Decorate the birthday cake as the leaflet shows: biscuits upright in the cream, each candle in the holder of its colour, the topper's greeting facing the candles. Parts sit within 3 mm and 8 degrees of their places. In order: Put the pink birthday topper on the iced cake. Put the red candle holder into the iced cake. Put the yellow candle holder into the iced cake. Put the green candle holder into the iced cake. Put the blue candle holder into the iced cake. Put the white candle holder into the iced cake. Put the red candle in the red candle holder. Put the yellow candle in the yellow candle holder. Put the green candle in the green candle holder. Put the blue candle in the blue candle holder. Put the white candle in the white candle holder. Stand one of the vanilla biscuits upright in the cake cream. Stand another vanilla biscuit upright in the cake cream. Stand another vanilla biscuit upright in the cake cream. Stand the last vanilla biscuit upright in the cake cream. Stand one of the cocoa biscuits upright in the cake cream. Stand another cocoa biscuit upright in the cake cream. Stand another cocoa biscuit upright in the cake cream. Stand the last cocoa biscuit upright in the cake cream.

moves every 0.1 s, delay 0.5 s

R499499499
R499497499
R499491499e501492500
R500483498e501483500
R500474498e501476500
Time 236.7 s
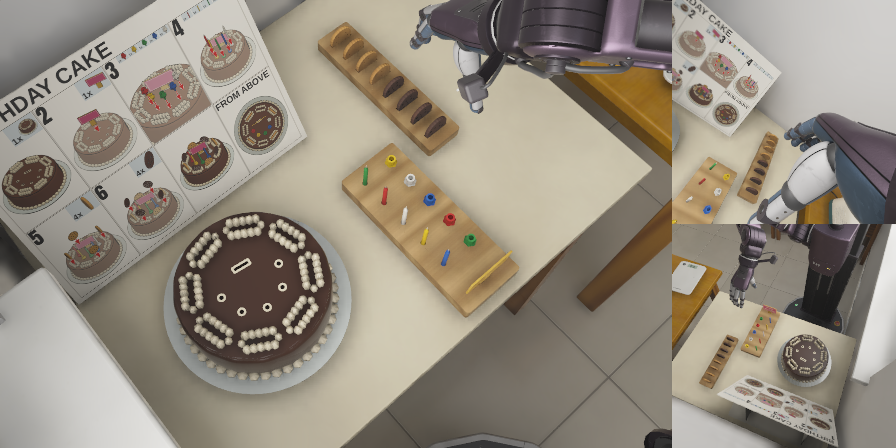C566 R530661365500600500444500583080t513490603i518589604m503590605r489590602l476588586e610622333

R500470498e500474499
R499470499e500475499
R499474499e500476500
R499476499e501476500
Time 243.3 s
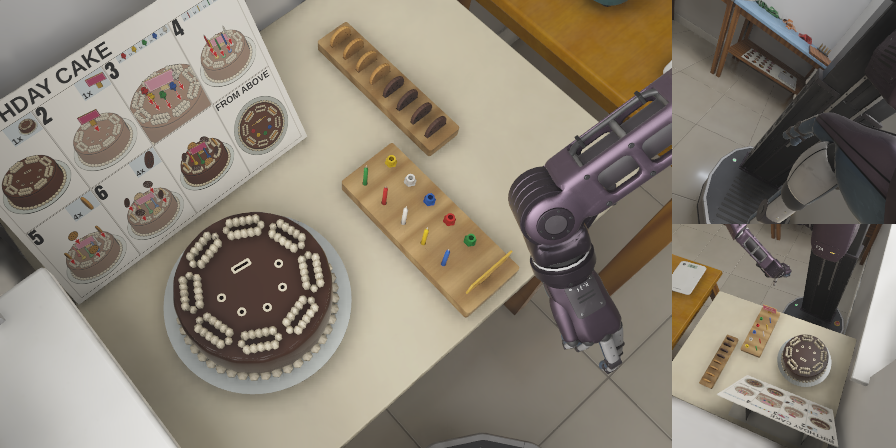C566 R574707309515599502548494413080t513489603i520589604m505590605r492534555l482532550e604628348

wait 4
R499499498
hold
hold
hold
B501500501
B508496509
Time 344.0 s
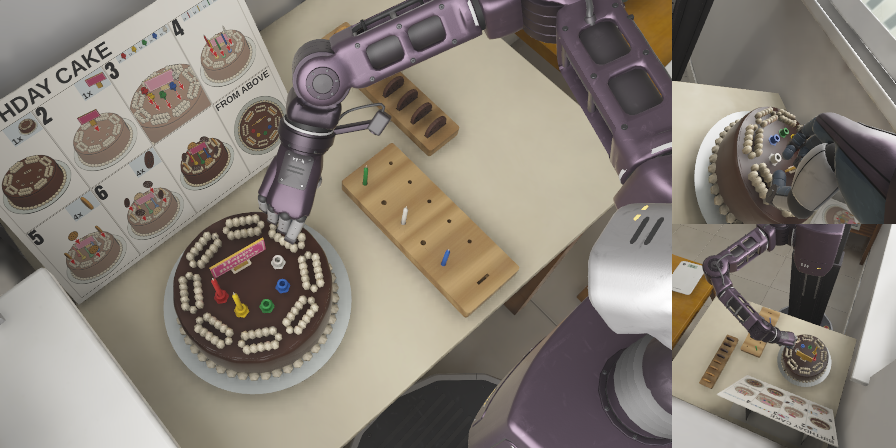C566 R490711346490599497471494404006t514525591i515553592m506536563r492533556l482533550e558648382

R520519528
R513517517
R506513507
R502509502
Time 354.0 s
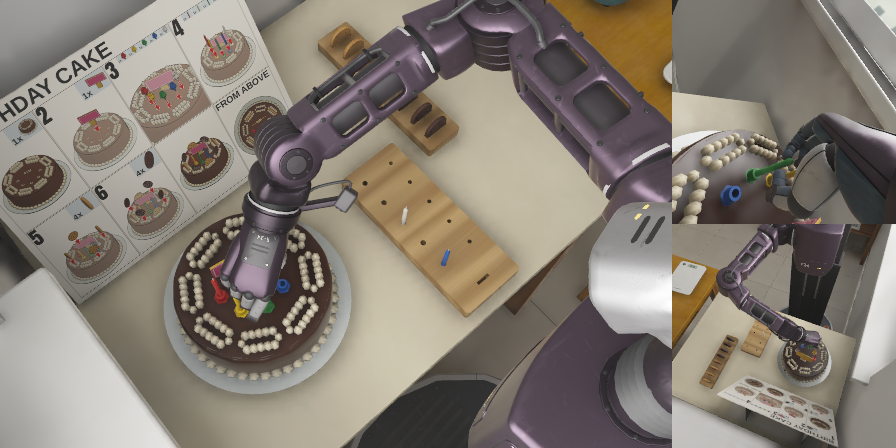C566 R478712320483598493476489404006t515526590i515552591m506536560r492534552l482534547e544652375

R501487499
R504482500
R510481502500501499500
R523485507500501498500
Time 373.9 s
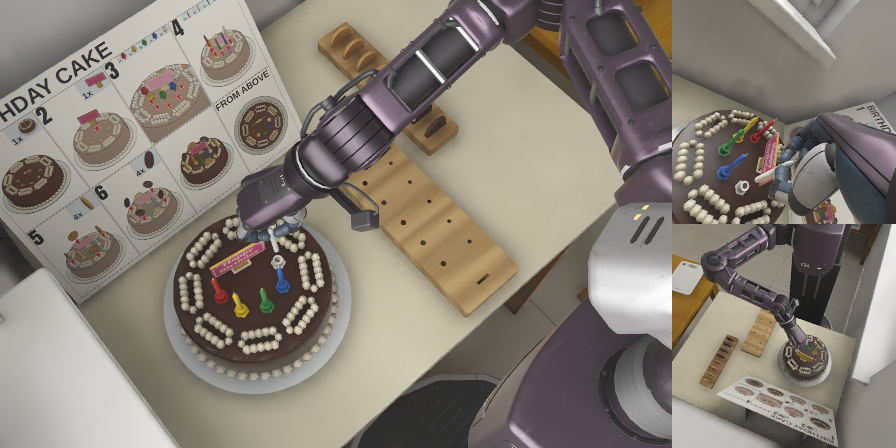C566 R481701335495600498404495473000t514530590i516546592m505536557r492534551l482534546e558643382

R500504499501500501500
R501508499502500502500
R501511498502500502500
R501510498502500502500
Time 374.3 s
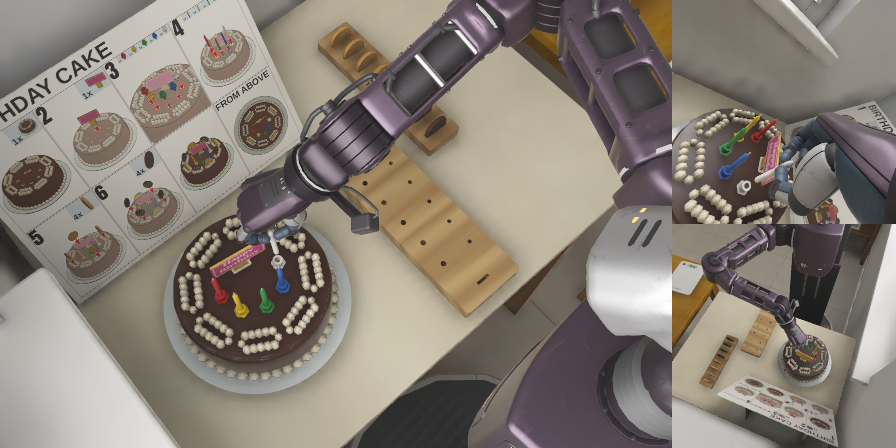C566 R481702334495600498404495473000t514530590i516546592m505536557r492534551l482534546e558644381

R500510498
R500510499
R500507499
hold
hold
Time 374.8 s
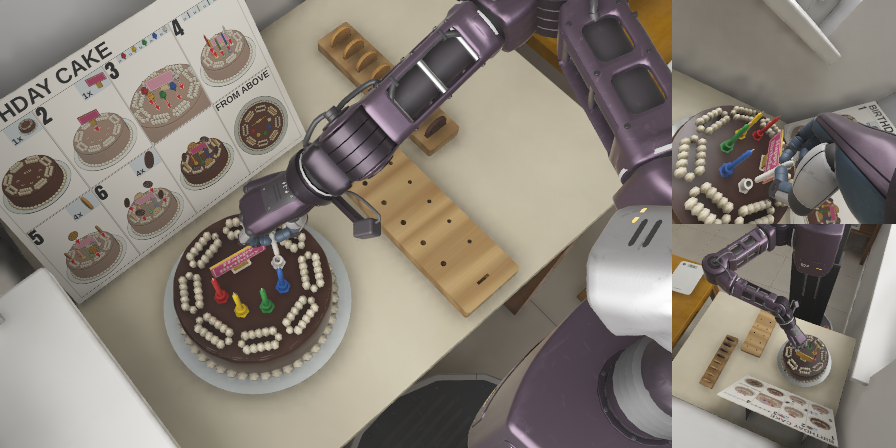C566 R481704335493600500404494473000t514530590i516546592m505536557r492534551l482534546e558646382

hold
R500503499
R499506499500501500500
R499506499
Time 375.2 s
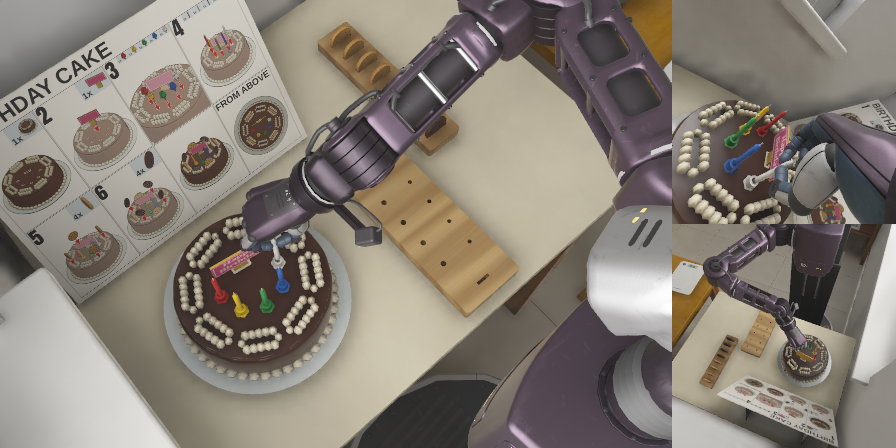C566 R481708334492600501404493473000t514530590i516546592m505536557r492534551l482534546e558649382

hold
hold
R500500498t501502500
hold
R500501498
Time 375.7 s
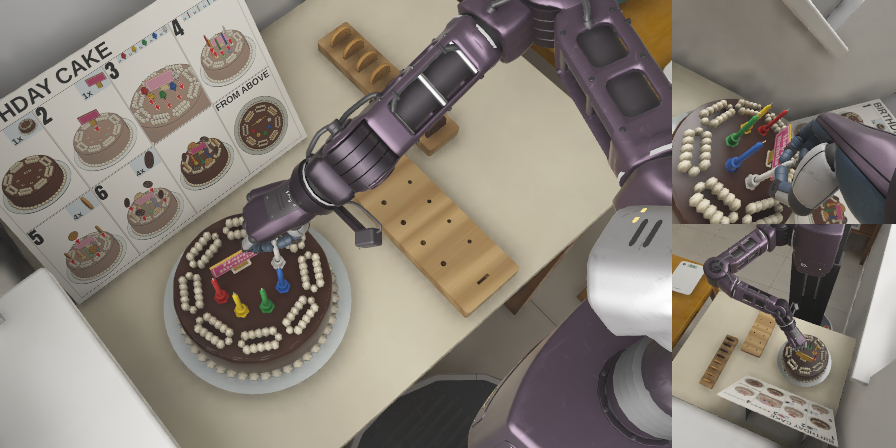C566 R481709334492600501404493473000t514530590i516546592m505536557r492534551l482534546e558650381

R500503499
R500505499
R500504499
R500503499
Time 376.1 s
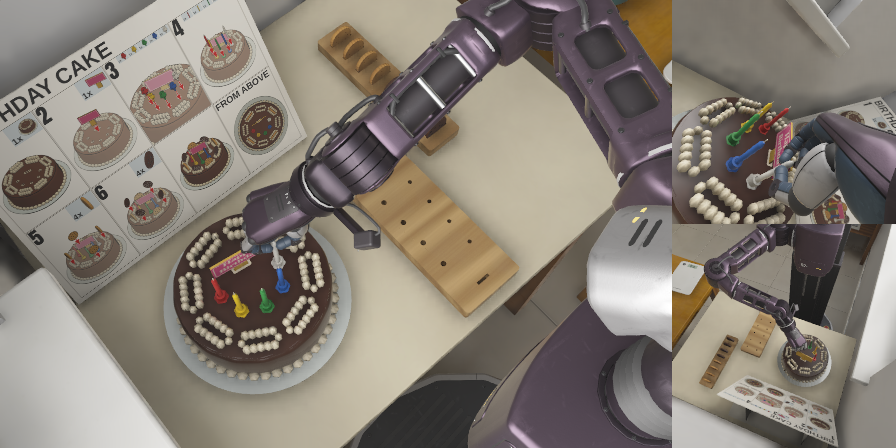C566 R481710334492600501404493474000t515530591i516546592m505536557r492534551l482534546e558651381

hold
Rt500503499
hold
Rt501503498m500501500
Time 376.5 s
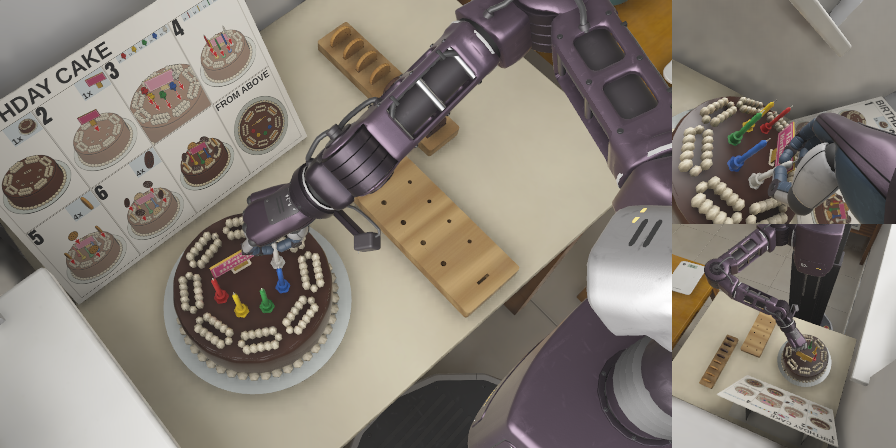C566 R481711334492600501404493474000t515530591i516546592m505536557r492534551l482534546e558652381

Ri500498499
Rt500501500i500499500m501500500
Rt500499500i500501500m500499500
Rt500496501i500503500
Rt500494500i500505499
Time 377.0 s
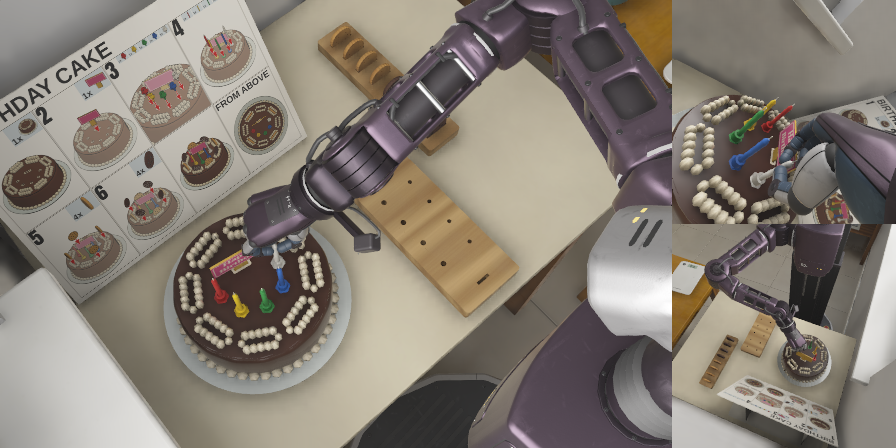C566 R481712334492600501404493474000t515530591i516546592m505536557r492534551l482534546e558652381

hold
Rt499499500i499504500m500500503r500500502l500500501
Rm500500504l500500502
Rm500501504
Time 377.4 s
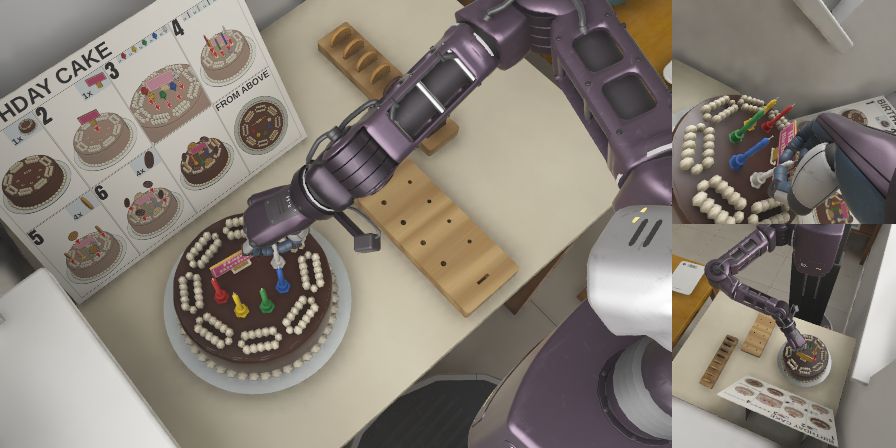C566 R481712334492600501404493474000t515530591i516546592m506537557r492534551l482534546e558652381

Rm500500502r500500502
Rm500500502l500500501
Rm500500502r500500502l500500501
Rl500500501
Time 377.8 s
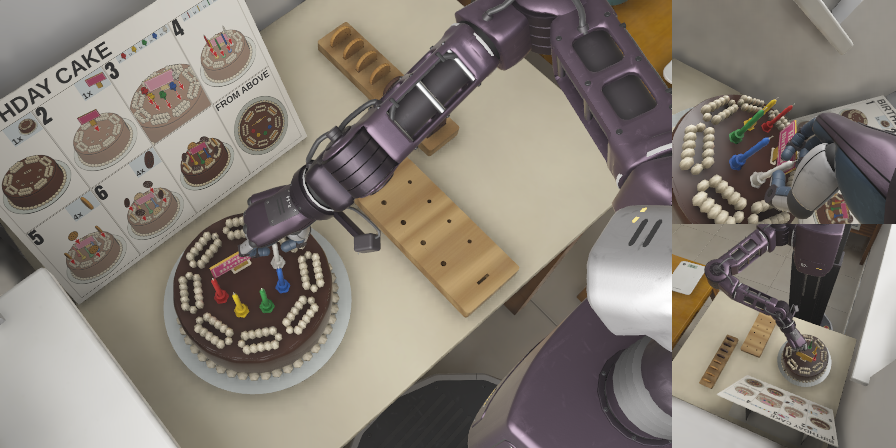C566 R481712334492600501404493474006t515525591i515551591m505536557r492534551l482534546e558652381

Rr500500501
R500497499
R500492499l500499501
R500484499
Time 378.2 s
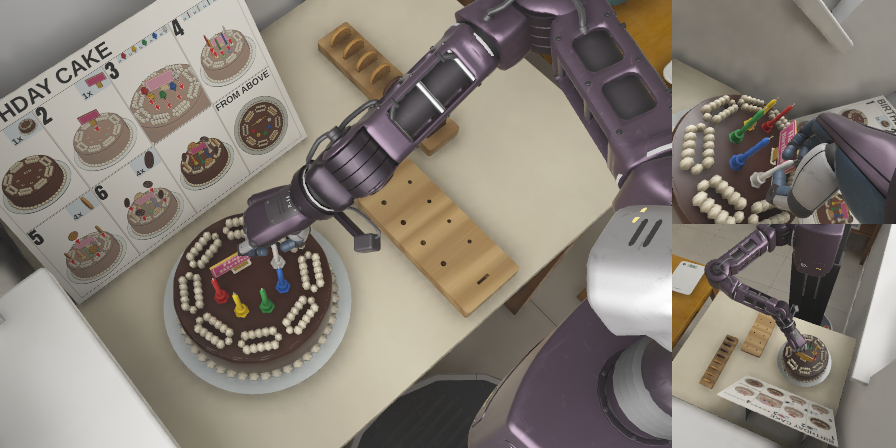C566 R481712334492600501404493474006t514526591i515553591m505536562r492534554l482534548e558652381

R500476499
R500473498
R500477498
R500486498
R500493499
hold
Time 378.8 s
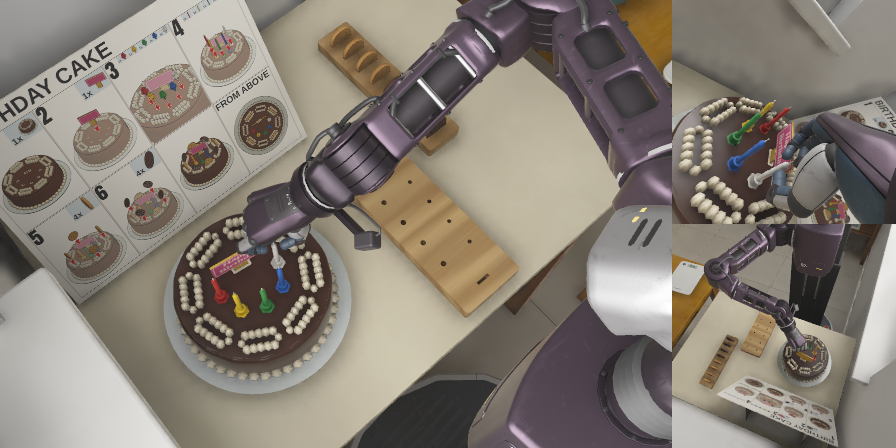C566 R481709334492600501404493474006t514526591i515553591m505536562r492534555l482533549e558651381

hold
hold
Ri500501502
Rt500494507i499508509m500501510
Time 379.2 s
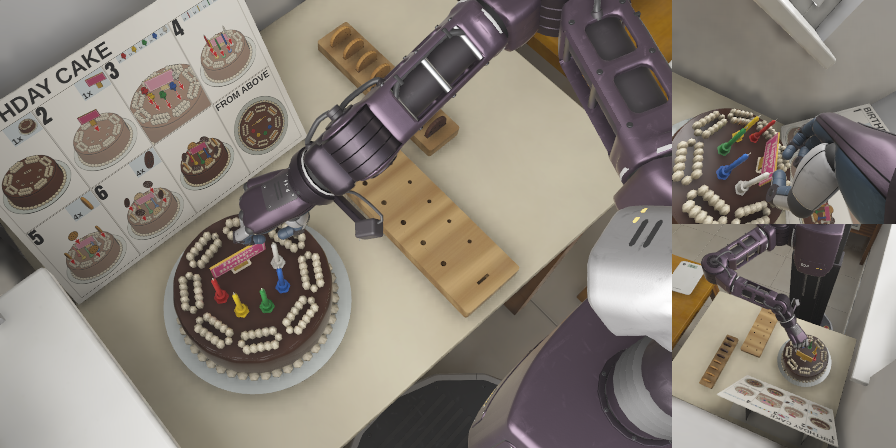C566 R481701334492600501404493474006t514526591i515553591m505536562r492534555l482533550e558645382

Rt500481513i501521514m499509527
Rt501470512i504530510m499533539
Rt499472505i504524503m500550531
Ri504511499m501539514
Rt498492499i503506499m501524502
Rt499496499
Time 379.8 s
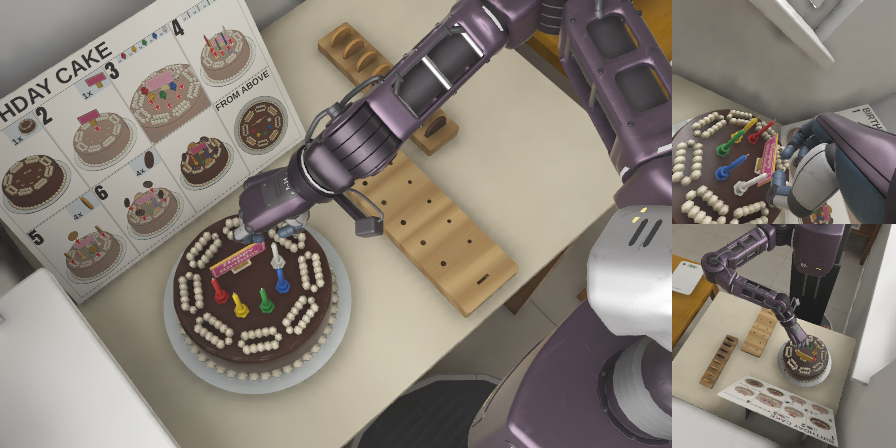C566 R481700334492600501404493474009t514525593i514556595m505536565r492534555l482533550e558645382

hold
hold
hold
R500495503t500508501i500489501m500492499e503491501
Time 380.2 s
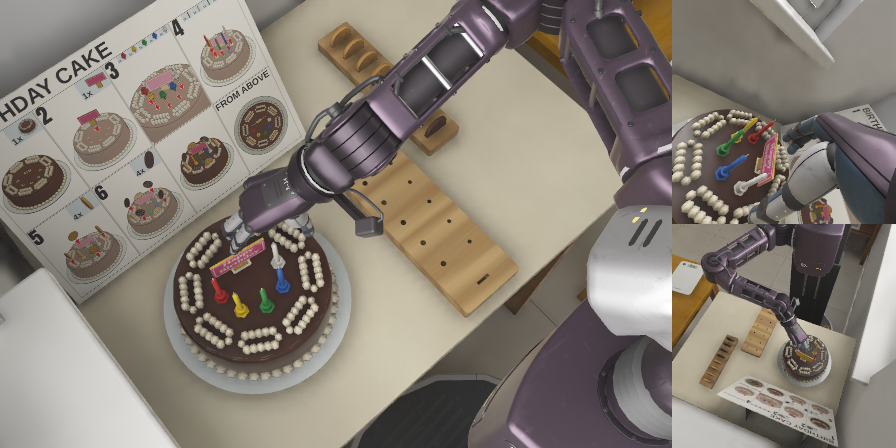C566 R481700334492600501404493474077t514493604i518586605m505580606r492534555l482533550e558645382

R501490508t500512501i500485501m500488500e506488501
R504490522500503500500t500515501i500486501m500488500e515488503
R508495535501506500500t500513500i500488500m500488500
R510500549502511500500t500513500i500488500m500488500
R511505555502514499500t500513500i500489500m500488500
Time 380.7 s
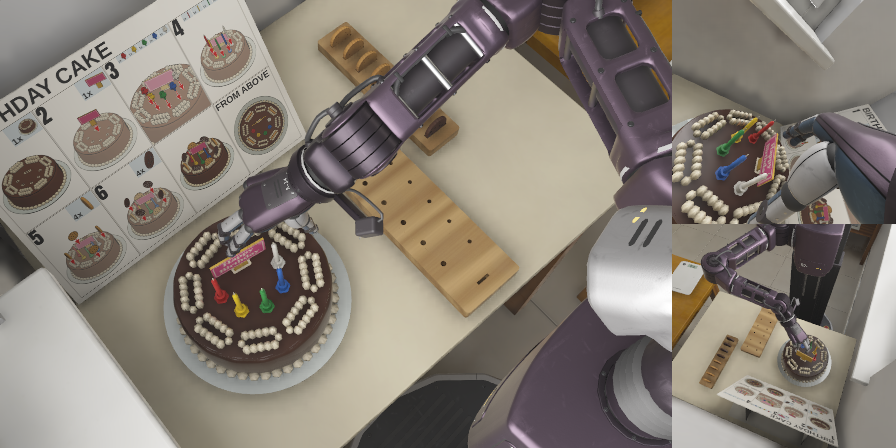C566 R481700334492600501404493474080t513489603i520589604m505589606r492534555l482533550e558645382

R511510558502518499500t500512500i500488500m500488500
R511512557502519499500t500510500i500488500m500488500
R511514556503521499500t500510500i500493500m500489500
R511514555503521499500t500503500i500496500m500495500e516505501
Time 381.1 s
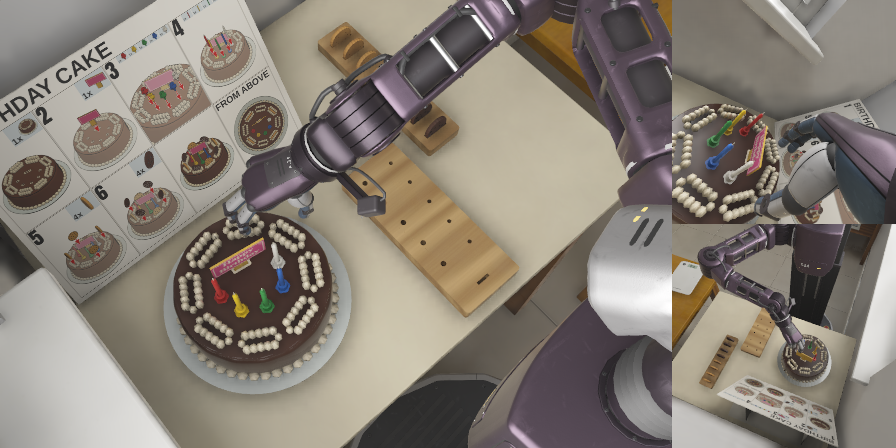C566 R483698342492600501403493477056t513505605i520572606m505575605r492534555l482533550e563641383

R511515553503522498500t500504500m500497500
R510515551503522498500t500501499i500498499m500498499
R509516550503522498500t500507498i499496498m500496498r500500499l500500499
R509516550503521498500t500502500i500499500m500499500r500500501l501500500
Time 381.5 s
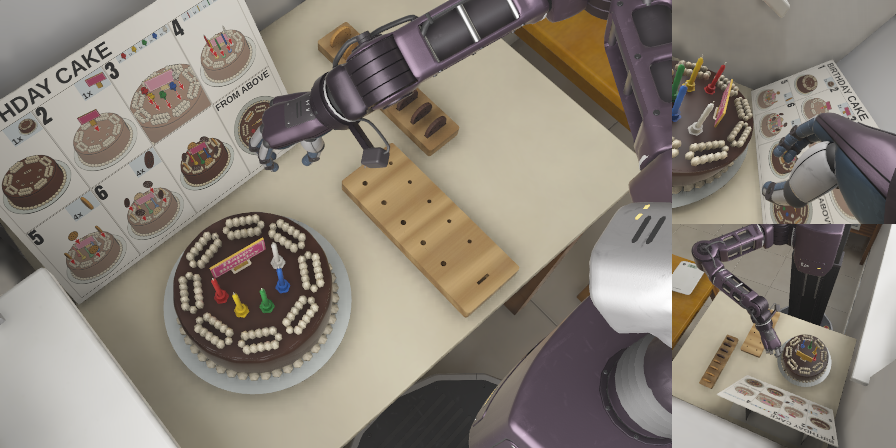C566 R487701363494600505400494497026t513519605i520557606m505559605r492534555l482533550e574643385

R510516552503521498500t500505499i499498500m500498500r500500499l501500499
R510516552502521498500t500504499r500500498l500500498
R510518554502521498500t500498500i500502500m500501500r500500501l500500501e491508499
R510519555502520498500t500496501e485507499
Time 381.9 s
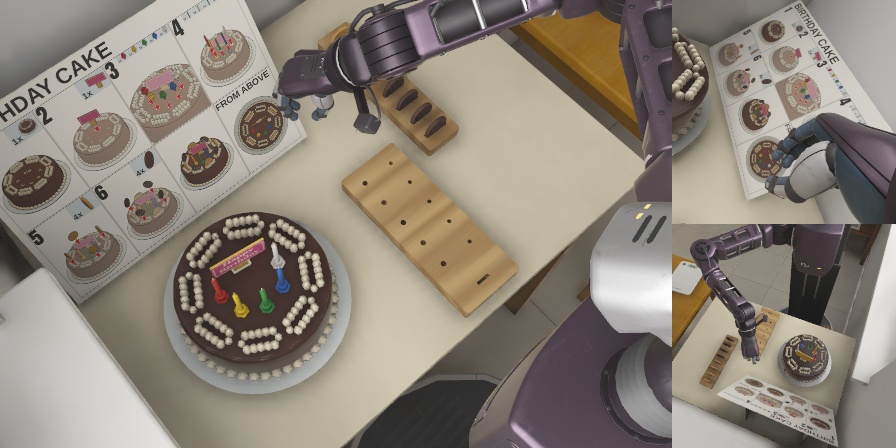C566 R491706383498600509403496524015t513525604i520552605m505553605r492534555l482533550e578645385

R510519555502519498500
R510519555502517498500
R510519552502513499500
R509518546501509499500
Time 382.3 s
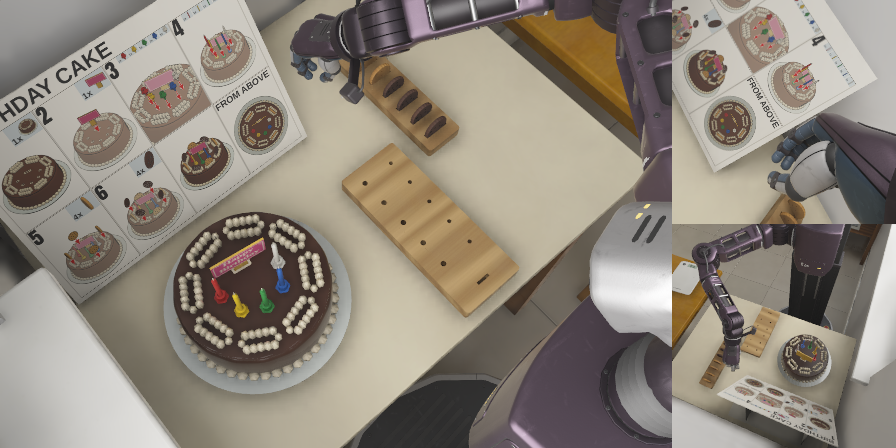C566 R494713403503599511413497550007t513530603i519550605m505550605r492534554l482533548e578649385

R506516533
R503513520501502500500
R501510509
R500508503
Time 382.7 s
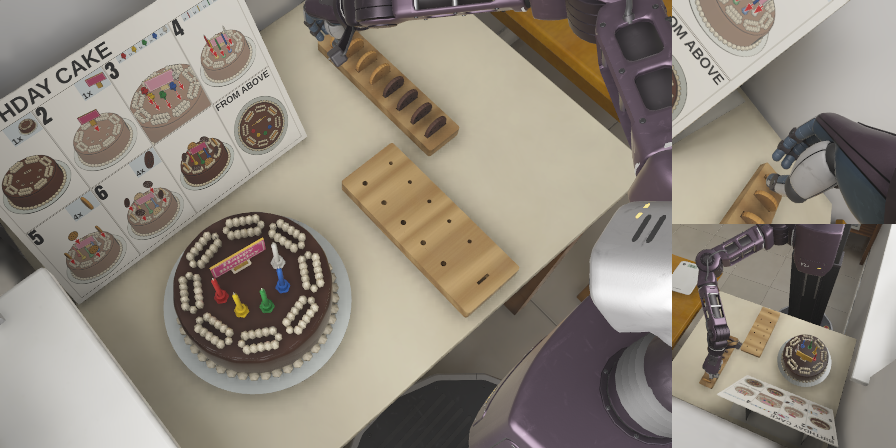C566 R498720424509599511428499569013t513526604i520552605m505552605r492534556l482533550e572653384

hold
hold
hold
hold
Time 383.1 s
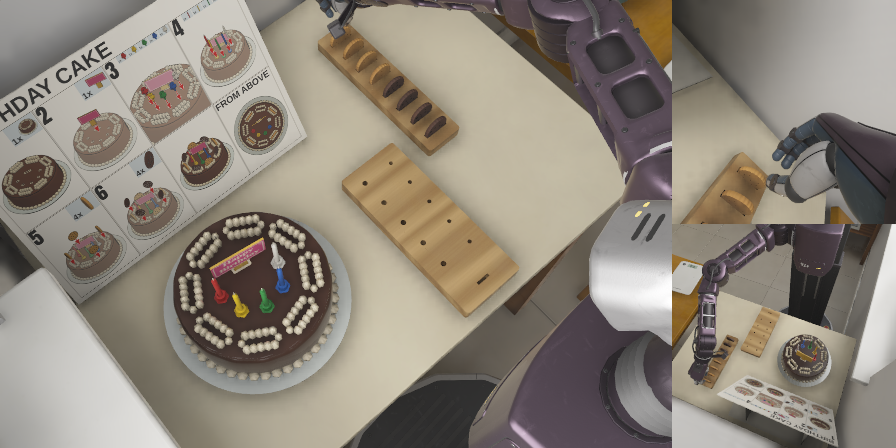C566 R501727438511599511434499575014t513526604i520552605m505552605r492534556l482533550e564658382

hold
hold
R500498498
hold
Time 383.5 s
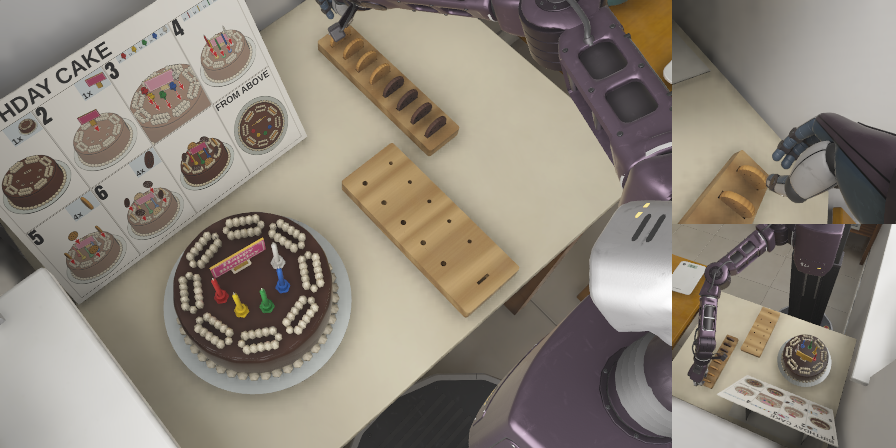C566 R501729440511599511434498575014t513526604i520552605m505552605r492534556l482533550e563660382

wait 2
R500502499
R500505498
R501509498
R501511498
R501514498
R500515498
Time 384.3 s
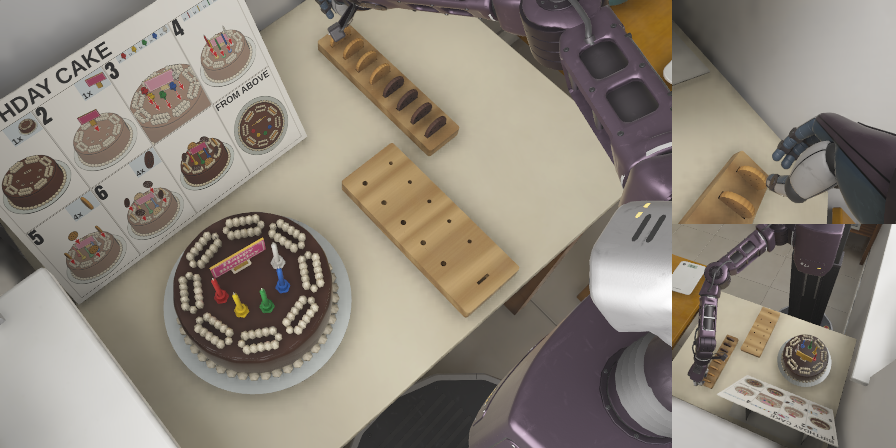C566 R501729439510599512434498575014t513526604i520552605m505552605r492534556l482533550e563660382

R500512499
R500509499
R500504499
hold
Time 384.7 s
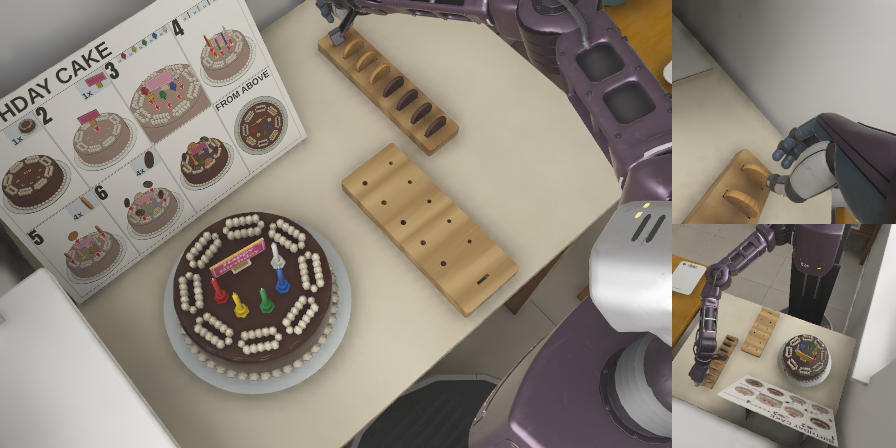C566 R501732439510599511434498575014t513526604i520552605m505552605r492534556l482533550e562663381

hold
Rt500504500i500496500m500496500
hold
Rt500504500i500496500m500496500
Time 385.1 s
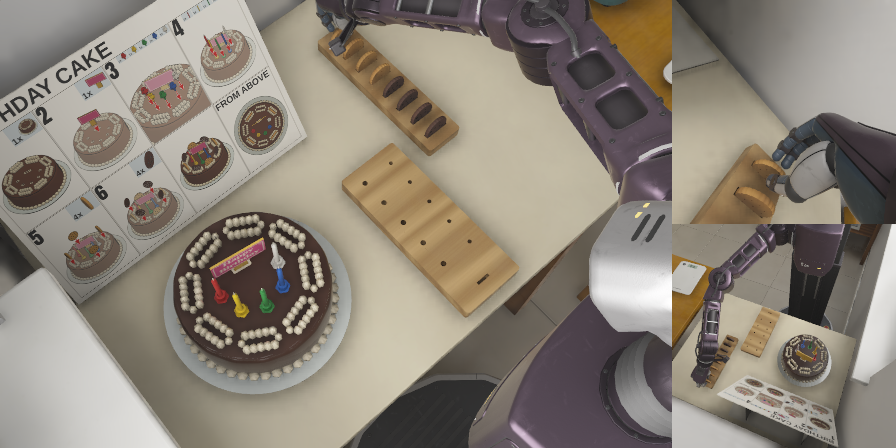C566 R501737439511599511434498575014t513526604i520552605m505552605r492534556l482533550e561665380

Rt500504500i500495500m500496500
Rm500496500
Rt500499500i500495500m500498500
Rt500504498i500499499r500500499
Rt501509497i499498498m500498498r500500497l500500498
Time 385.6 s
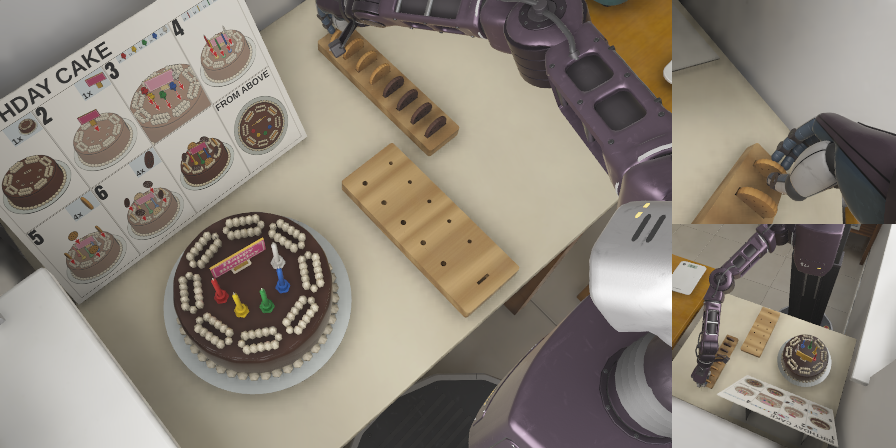C566 R501737439510599512434498575008t513529604i520550605m505549605r492534556l482533550e560665380

hold
Ri499497499
Rm500497499r499500498l501500498
Ri499496499r499500498
